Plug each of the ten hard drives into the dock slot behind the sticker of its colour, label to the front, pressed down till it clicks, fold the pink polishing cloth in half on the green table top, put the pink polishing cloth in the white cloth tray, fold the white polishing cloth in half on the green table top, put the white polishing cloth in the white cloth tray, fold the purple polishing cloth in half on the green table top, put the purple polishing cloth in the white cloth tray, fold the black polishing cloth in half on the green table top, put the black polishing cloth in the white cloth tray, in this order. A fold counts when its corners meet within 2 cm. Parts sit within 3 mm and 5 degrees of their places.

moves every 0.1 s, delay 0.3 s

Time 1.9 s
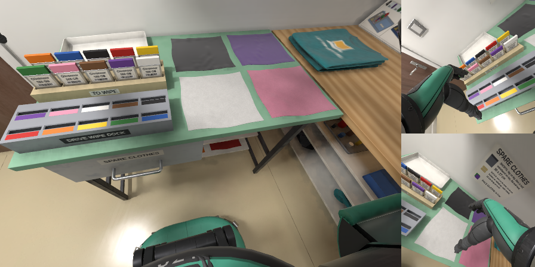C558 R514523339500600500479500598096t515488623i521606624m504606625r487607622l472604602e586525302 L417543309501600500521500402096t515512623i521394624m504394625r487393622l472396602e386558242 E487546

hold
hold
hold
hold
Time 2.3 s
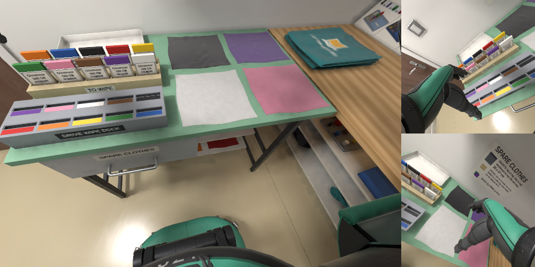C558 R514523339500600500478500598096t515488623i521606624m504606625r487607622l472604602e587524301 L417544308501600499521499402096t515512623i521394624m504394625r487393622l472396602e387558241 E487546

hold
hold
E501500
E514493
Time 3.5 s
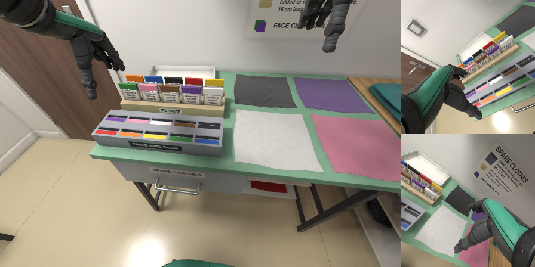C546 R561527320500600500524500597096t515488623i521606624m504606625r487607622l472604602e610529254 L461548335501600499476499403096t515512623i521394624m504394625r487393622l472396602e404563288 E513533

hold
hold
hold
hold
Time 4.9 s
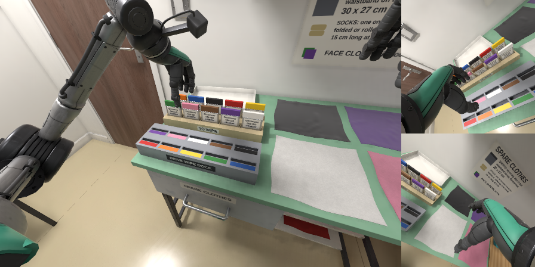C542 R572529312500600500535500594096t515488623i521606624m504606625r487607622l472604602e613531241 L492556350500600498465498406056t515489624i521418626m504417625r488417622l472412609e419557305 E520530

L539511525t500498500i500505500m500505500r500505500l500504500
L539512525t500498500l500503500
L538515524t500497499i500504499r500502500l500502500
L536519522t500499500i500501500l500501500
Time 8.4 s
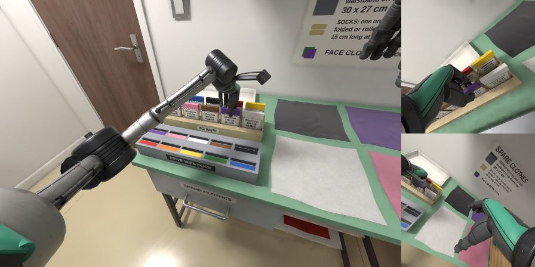C542 R572529312500600500535500594096t515488623i521606624m504606625r487607622l472604602e613531241 L526586370500600500463500407009t515467624i521444626m504442626r488442622l472441610e446565308 E520530

Lt501487496i499509496m500502498r500508500l500505500
Lt503473490i499512495m500503497
Lt504464484i499515493m500504497r501505498
Lm500505497r501506497
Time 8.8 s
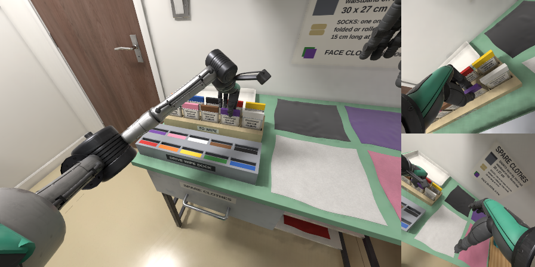C542 R572529312500600500535500594096t515488623i521606624m504606625r487607622l472604602e613531241 L526586370500600500463500407007t515469625i521448626m504447626r487448622l472447610e446565308 E520530

hold
Lt503466485r501505497
Lm501503498r501506497
hold
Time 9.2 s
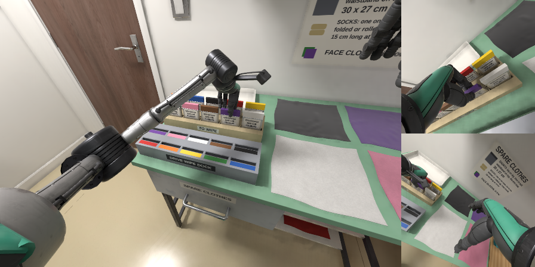C542 R572529312500600500535500594096t515488623i521606624m504606625r487607622l472604602e613531241 L526586370500600500463500407004t516468625i524450625m504449623r487450622l473450610e446565308 E520530

L500499500
L500495500
L500490500
L500481499
L500473498
L499465496
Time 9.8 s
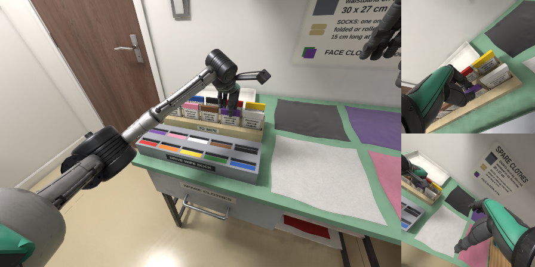C542 R572529312500600500535500594096t515488623i521606624m504606625r487607622l472604602e613531241 L526585370500600500463500407004t516468625i524450625m505449623r486450622l472450610e446564308 E520530

L497461491
L492469479
L485482469i495515493m500503499r502507497
L473493471
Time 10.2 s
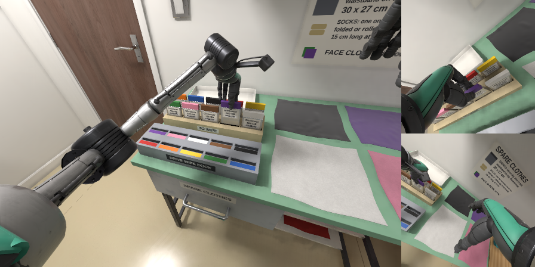C542 R572529312500600500535500594096t515488623i521606624m504606625r487607622l472604602e613531241 L526574369500600500463500407004t516468625i524450625m505449623r486450622l472450610e448560310 E520530

L463497480
L456499492
L454500500
L453500505
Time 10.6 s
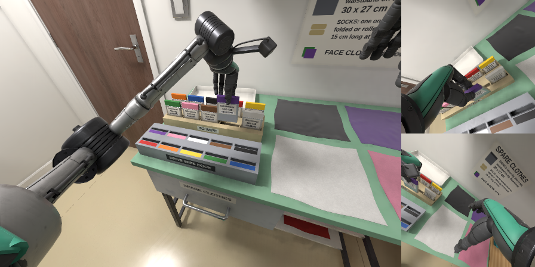C542 R572529312500600500535500594096t515488623i521606624m504606625r487607622l472604602e613531241 L515567358500600501463501407004t516468625i523450626m505449624r487451622l472450610e438562309 E520530

L453500506
L453500506e464497486
L454500505e464495484
L454499505
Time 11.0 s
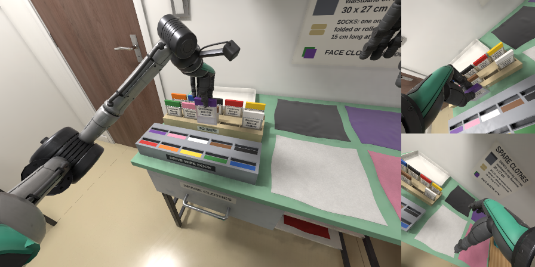C542 R572529312500600500535500594096t515488623i521606624m504606625r487607622l472604602e613531241 L499567359500600500463500407004t516468625i522450626m505449624r487451622l472450610e423563304 E520530

L454499506i497515493m500502499r502507496
L455500506
L457500505
L462501504t502466485i498515493r501505497
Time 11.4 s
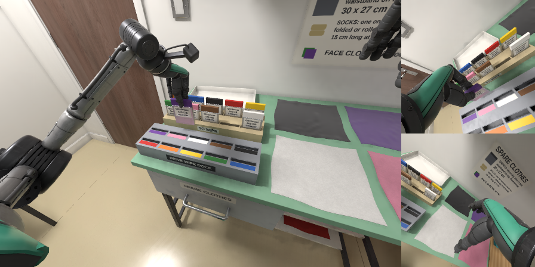C542 R572529312500600500535500594096t515488623i521606624m504606625r487607622l472604602e613531241 L478567363500600500463500407004t516468625i522450626m504449624r487451622l472450610e409562298 E520530

L470503503
L482506502
L491507501i493514492
L497505501
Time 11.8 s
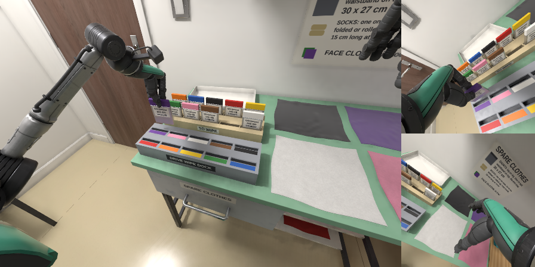C542 R572529312500600500535500594096t515488623i521606624m504606625r487607622l472604602e613531241 L462568365500600500463500407004t517469625i527452625m504449624r488449622l472450610e399559290 E520530

Lt502464483i495515492
Lt501468485r501504498
Lt500470486i501522491m500505498
hold
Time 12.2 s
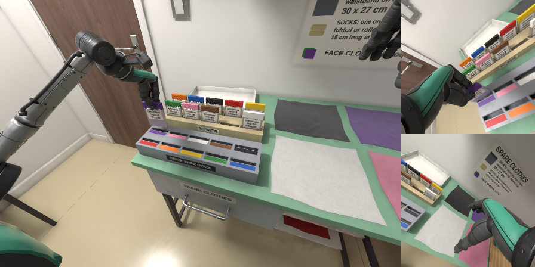C542 R572529312500600500535500594096t515488623i521606624m504606625r487607622l472604602e613531241 L460570365500600500463500407003t517464624i519444627m504448624r488452620l472450610e397559289 E520530

hold
Lt499472487i501524490r500502499
L501499499
hold
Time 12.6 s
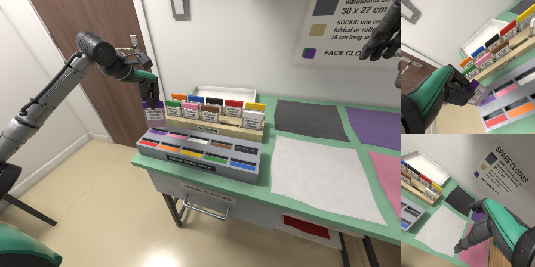C542 R572529312500600500535500594096t515488623i521606624m504606625r487607622l472604602e613531241 L460570365500600500463500407002t518463624i518443627m504447624r488452620l472450610e397559289 E520530

L500499499
Lt498471486r501505497
hold
hold
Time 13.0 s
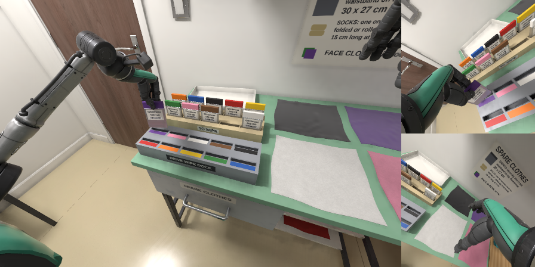C542 R572529312500600500535500594096t515488623i521606624m504606625r487607622l472604602e613531241 L460570365500600500463500407003t517464624i522444627m504447625r488450621l472450610e397559289 E520530

L500500499501502500500
L499502499502505499500
L499504499503508499500
L499505499504510499500
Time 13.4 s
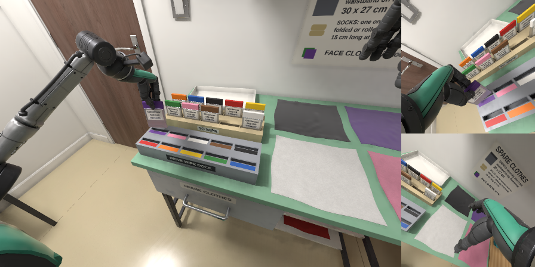C542 R572529312500600500535500594096t515488623i521606624m504606625r487607622l472604602e613531241 L460570365500600500463500407003t517464624i522445627m504447625r488450621l472450610e396559288 E520530

L499505498505511499500
L498504499504509499500
L498503499503506499500t497471487m501506497r501504498
hold
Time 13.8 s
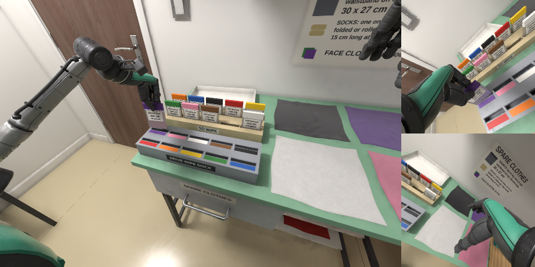C542 R572529312500600500535500594096t515488623i521606624m504606625r487607622l472604602e613531241 L460572365502600506451506413003t517464624i522445627m504447625r488450621l472450610e393558284 E520530

L500500499501502500500
L500499500500501500500
hold
hold
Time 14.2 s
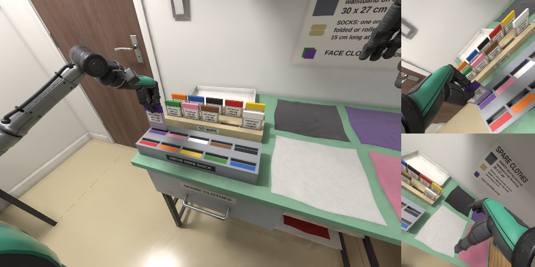C542 R572529312500600500535500594096t515488623i521606624m504606625r487607622l472604602e613531241 L459573365503600509446509417003t516464624i522445627m505447625r488450621l472450610e391558282 E520530

L500500500500498500500
L501500500499497500500
L501501500499497500500
L500501500499497500500
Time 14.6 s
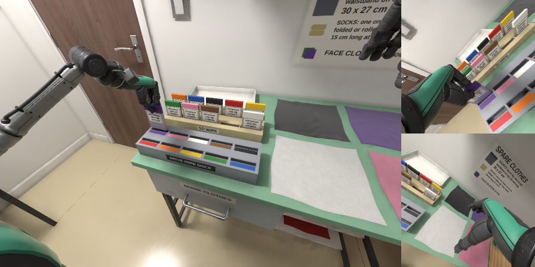C542 R572529312500600500535500594096t515488623i521606624m504606625r487607622l472604602e613531241 L459573365503600509446509416003t516465624i522445627m505447625r488450621l472450610e391558282 E520530

L500503499499498500500
L500504499
L500506499
L500506500
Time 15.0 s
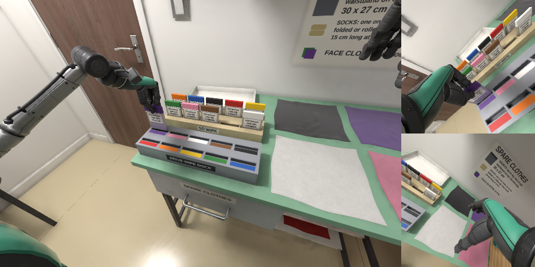C542 R572529312500600500535500594096t515488623i521606624m504606625r487607622l472604602e613531241 L459574365503600507449508414003t516465624i522445627m505447625r488450621l472450610e392558283 E520530

L500507500
L500507500
L500507500
L500507500
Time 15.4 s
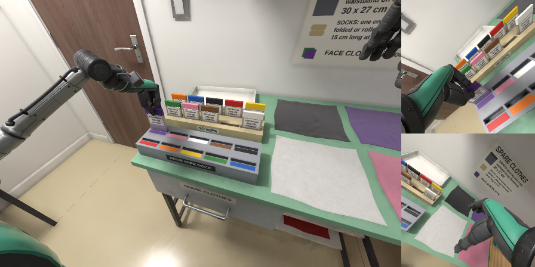C542 R572529312500600500535500594096t515488623i521606624m504606625r487607622l472604602e613531241 L459577365503600507449507414003t516465624i522445627m505447625r488450621l472450610e391559282 E520530

L500506500
L500505499
hold
hold
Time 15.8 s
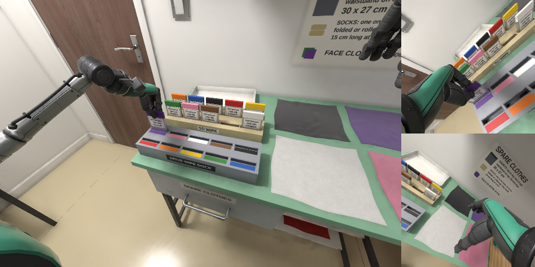C542 R572529312500600500535500594096t515488623i521606624m504606625r487607622l472604602e613531241 L459580365503600507449507414003t516465624i522445627m505447625r488450621l472450610e391559281 E520530

hold
L500500500t497470486m500507496r501504498
L500502500
L500504500
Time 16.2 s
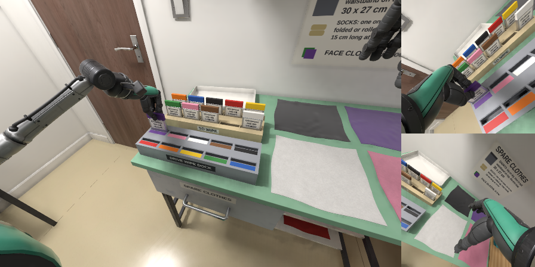C542 R572529312500600500535500594096t515488623i521606624m504606625r487607622l472604602e613531241 L459581365503600507449508414003t516465624i522445627m505447625r488450621l472450610e391559281 E520530

L500504500
L500504500
L500504499
hold
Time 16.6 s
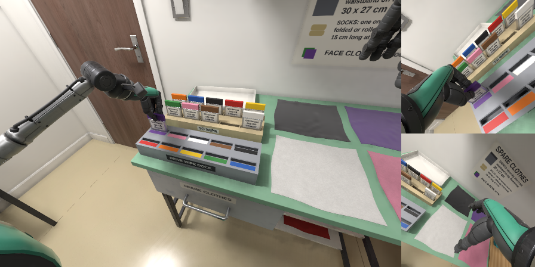C542 R572529312500600500535500594096t515488623i521606624m504606625r487607622l472604602e613531241 L459582365503600507449508414003t516465624i522446627m504447624r488449621l472450610e390559281 E520530

hold
L500504500t497471487r500503498
L500505500
L500506500
L500507500
hold
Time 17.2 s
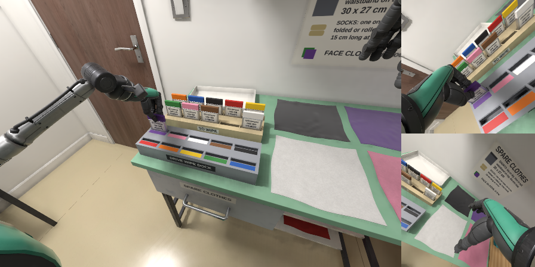C542 R572529312500600500535500594096t515488623i521606624m504606625r487607622l472604602e613531241 L459583365503600507449508414003t516464624i522446627m504447624r488449621l472450610e390559281 E520530

hold
L500506500
L500504500
L500502500
L500499500
L500498500
L500497500
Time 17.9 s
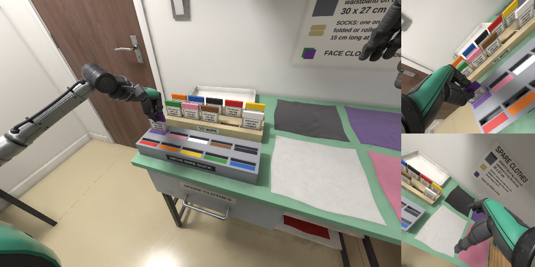C542 R572529312500600500535500594096t515488623i521606624m504606625r487607622l472604602e613531241 L459583365503600507450508414003t516464624i522445627m504447624r488449621l472450610e390559281 E520530

hold
hold
hold
L500499499t498478491i498517493m500506497r500502499
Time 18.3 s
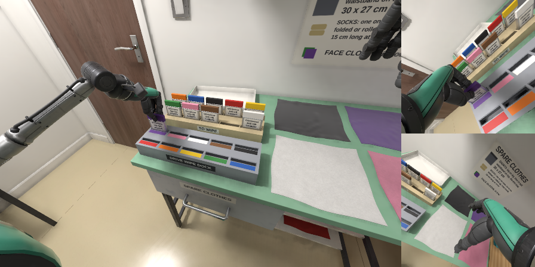C542 R572529312500600500535500594096t515488623i521606624m504606625r487607622l472604602e613531241 L459582365503600507450507414003t516465624i522446627m504447624r488449621l472450610e391559281 E520530

Lt499492498i499506498m500502499r500501500
Lt500501500i500499500m500499500r500499500l500499500
Lt500501500i501499500m500499500r500499500l500498500
Lt500502500i500499500m500498500r500498500l500497500
Li500498500m500498500r500497500l500497500
L500500500t499505500i500493500m500495500r500493500l499493500
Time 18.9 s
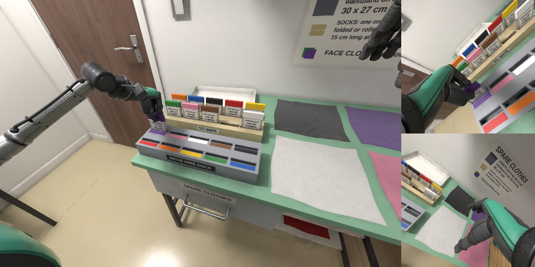C542 R572529312500600500535500594096t515488623i521606624m504606625r487607622l472604602e613531241 L459582365503600507449508414008t516467625i522443627m504445625r487447621l473449610e390559281 E520530

Lt499509499i500487499m500489500r500487500l500483500
Lt499509500i500486500m500488501l500486500
Lt500505500i500493499r500490500l500492500
Lm500496500l500494499
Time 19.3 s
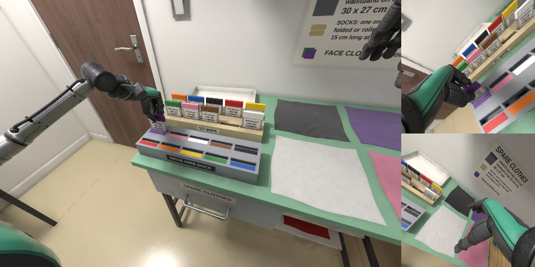C542 R572529312500600500535500594096t515488623i521606624m504606625r487607622l472604602e613531241 L459582365503600507449508414023t515474624i521434626m504437625r487437621l472436610e390559281 E520530

hold
Lm500499500
Li500501500l500499500
hold
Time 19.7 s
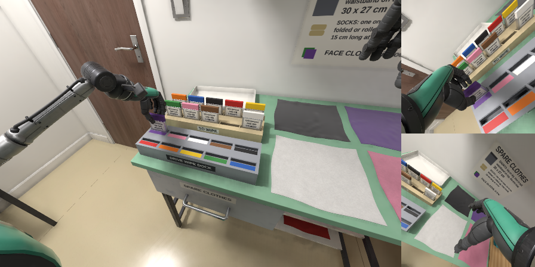C542 R572529312500600500535500594096t515488623i521606624m504606625r487607622l472604602e613531241 L459582365503600507449508414032t515477624i521429626m504431625r487430621l472429609e390559281 E520530

hold
L500495499
L500489500
L501480500
L503474502
L514475511
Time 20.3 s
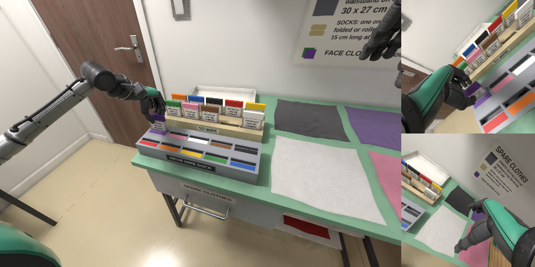C542 R572529312500600500535500594096t515488623i521606624m504606625r487607622l472604602e613531241 L459580365503600507449507414032t515477624i521430626m504430625r487430621l472427609e391559281 E520530

L527482520
L538490526
L541496529
L541499530
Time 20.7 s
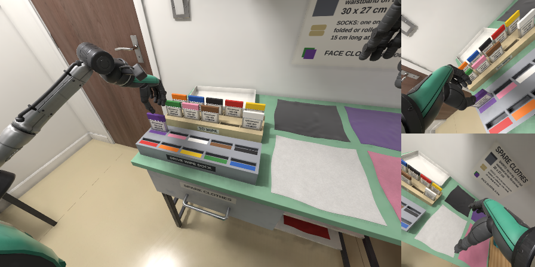C542 R572529312500600500535500594096t515488623i521606624m504606625r487607622l472604602e613531241 L465571369503600507449507414032t515477624i521430626m504430625r487430621l472427609e399561290 E520530

L540502529
L534514524
L525527518
L513533510
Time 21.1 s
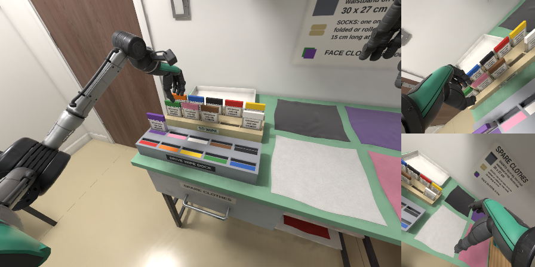C542 R572529312500600500535500594096t515488623i521606624m504606625r487607622l472604602e613531241 L482571381503600506449507414032t515477624i521430626m504430625r487430621l472427609e417563302 E520530

L504532504
L500524500
L499516500
L499507500
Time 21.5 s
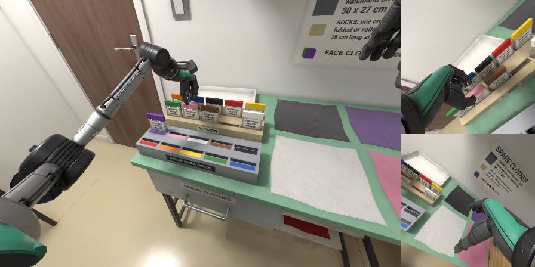C542 R572529312500600500535500594096t515488623i521606624m504606625r487607622l472604602e613531241 L489584385503600506449507414032t515477624i521430626m504430625r487430621l472427609e423567303 E520530

hold
hold
Lt500497500i500504500m500503500r500502500l500503500
Lt500495500i500506500m500505500r500504500l500505500
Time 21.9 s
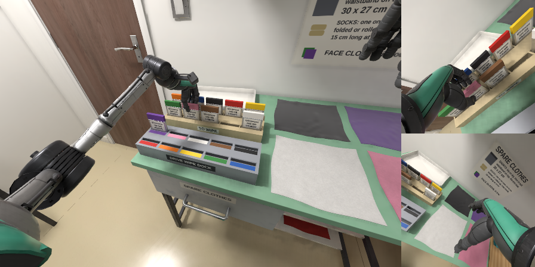C542 R572529312500600500535500594096t515488623i521606624m504606625r487607622l472604602e613531241 L489587386503600507449507414032t515477624i521430626m504430625r487430621l472427609e422568302 E520530

Lt500495500i500507500m500505500r500504500l500505500
Lt500495500i500507500m500505500r500505500l500505500
Lt500496500i500507500m500505500r500504500l500505500
Lt500496500i500507500m500505500r500504500l500505500
Lt500496500i499507499m500506500r500504500l500505500
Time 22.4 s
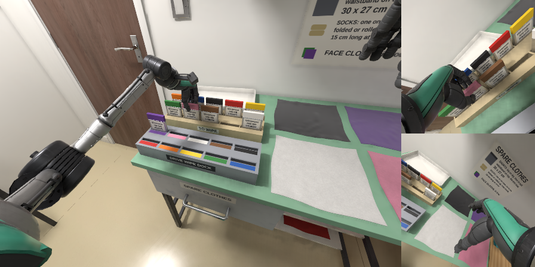C542 R572529312500600500535500594096t515488623i521606624m504606625r487607622l472604602e613531241 L489587386503600507449507414019t515471624i521438626m504436625r487434621l472433609e422568302 E520530

Lt500496500i499507499m500506500r500504500l500505500
Lt499500500i500502500m500506500r500505500l500505500
Lm500506500r500505500l500505500
Lt500492498i500506498m500501499r500507500l500507500
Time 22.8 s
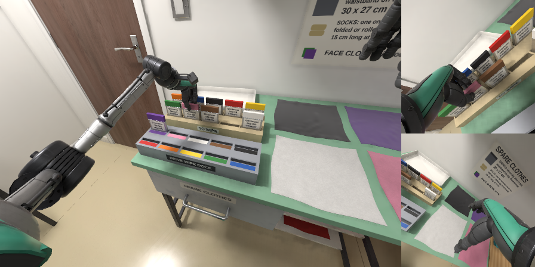C542 R572529312500600500535500594096t515488623i521606624m504606625r487607622l472604602e613531241 L489587386503600507449507414009t515468625i521445626m504443626r487440621l472440609e422568302 E520530

Lt502480493i499511495m501503497r500509500l500507500
Lt503470488i498517493m501505496
Lt504469487i498518492m501507496r501506498
Li499519491m500507496
